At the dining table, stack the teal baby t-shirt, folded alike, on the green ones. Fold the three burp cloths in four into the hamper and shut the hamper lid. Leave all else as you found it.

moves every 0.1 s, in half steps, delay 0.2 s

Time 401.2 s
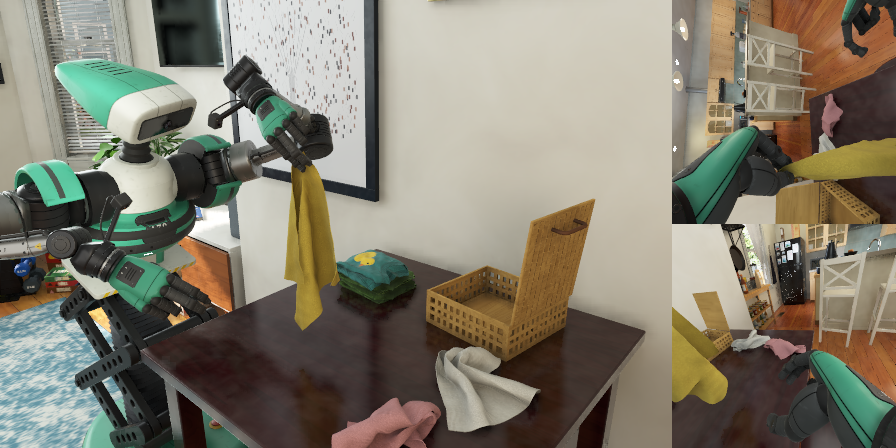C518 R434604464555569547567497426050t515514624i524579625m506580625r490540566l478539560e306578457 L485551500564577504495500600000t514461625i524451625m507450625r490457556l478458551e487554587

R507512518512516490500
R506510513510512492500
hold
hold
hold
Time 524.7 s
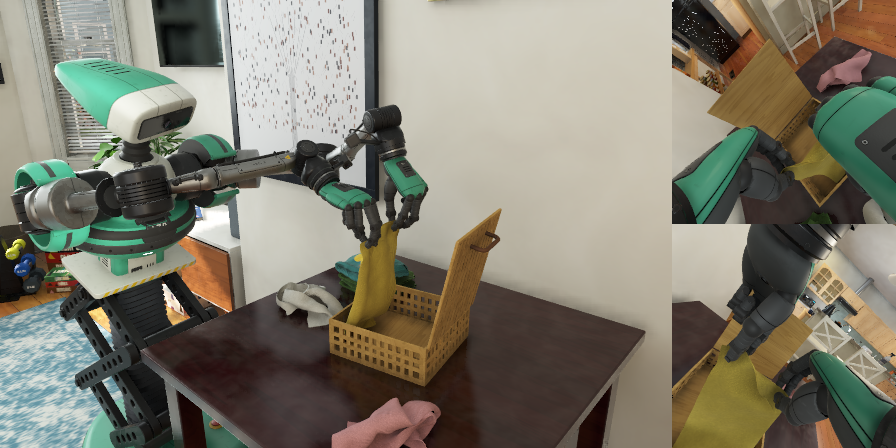C518 R516595502521596479569471434000t518542622i523559625m506557624r490543556l478542551e410562492 L533589518484597519435475572000t516461624i524447625m506447624r490457556l478458551e491573594

R533510488497496495500 L530512493496500497500
R529514485495492495500 L526514490495500495500
R528518483495488495500 L524518488495500495500
R529522485497488495500 L525520486495500495500
R528524483497488493500 L525524486495500495500
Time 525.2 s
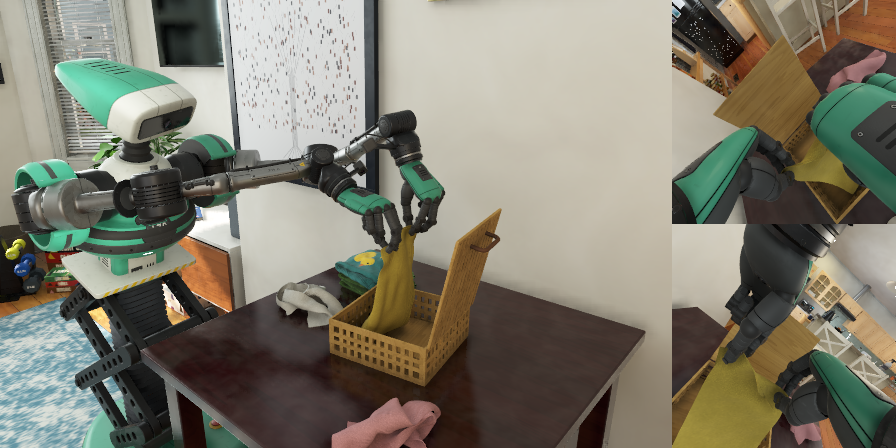C518 R525597499524594477569467436000t518542622i523559625m506557624r490543556l478542551e414566500 L541591516485598516435478572000t516461624i524447625m506447624r490457556l478458551e491573591

R526526482495488493500 L523526486495500495500
R524526482495488495500 L521526485495500495500
R521526483497488495500 L519526487497500495500
R519526483497486493500 L517528487497500495500
R516528480497486493500 L515528484495500495500
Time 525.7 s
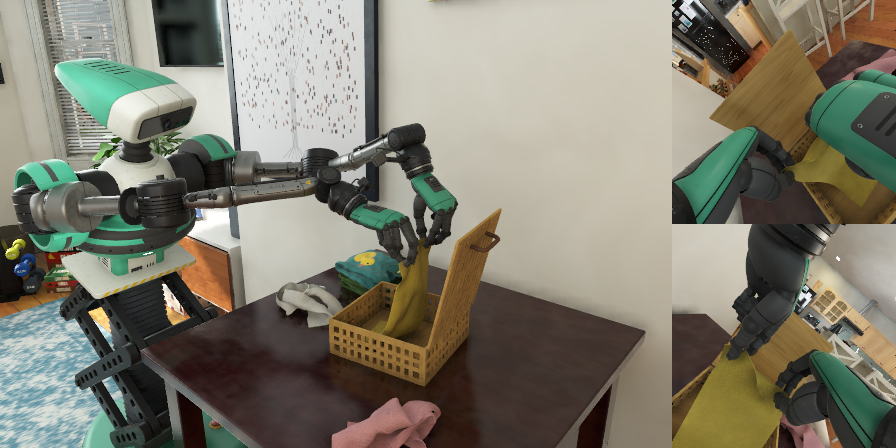C518 R533603495531592477574461446000t518542622i523559625m506557624r490543556l478542551e415571502 L548597512490599511434484573000t516460624i524447625m506447624r490457556l478458551e491575588

R514530478497486495500 L513530484495500495500
R514530480497486495500 L511532484496500497500
R513528482497488495500 L509530485496500497500
R509528481499490496500 L506528487496500497500
R506522487499492496500 L504524489496500497500
